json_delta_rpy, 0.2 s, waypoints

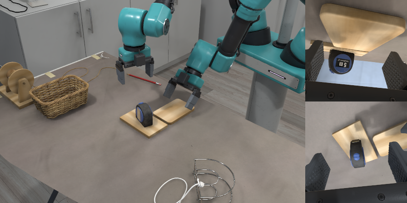R 747 -25 152, 0 0 -100, -99 12 0, 94. L 618 54 47, 64 11 -76, -17 99 0, 94. Camera 1272 836 709, -48 -69 -55, -82 57 0

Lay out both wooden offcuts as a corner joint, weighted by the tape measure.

{"right": {"position": {"x": -11.1, "y": -44.1, "z": 19.9}, "rotation": {"roll": -0.1, "pitch": 0.2, "yaw": 0.0}}, "left": {"position": {"x": -6.6, "y": 16.1, "z": 36.2}}}
